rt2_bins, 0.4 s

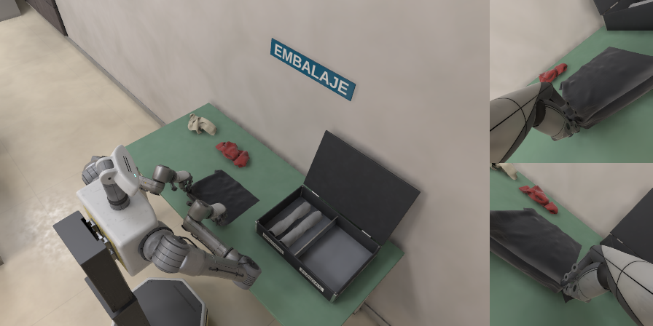R 453 -27 77, 1 0 -100, 100 -1 1, 0, tips 17 43 135, 29 52 135, 4 54 136, -11 51 131. L 457 228 76, 1 0 -100, -100 0 -1, 0, tips 17 -42 135, 26 -56 136, 7 -58 135, -11 -52 132. Base. Camera -154 -811 1603, 47 47 -75, 72 -69 2

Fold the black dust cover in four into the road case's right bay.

0 150 126 148 126 128 130 255 128 128 128 128 128 128 128 128 128 128 128 128 150 127 149 128 128 128 255 128 128 128 128 128 128 128 128 128 128 128 128 128 128 128
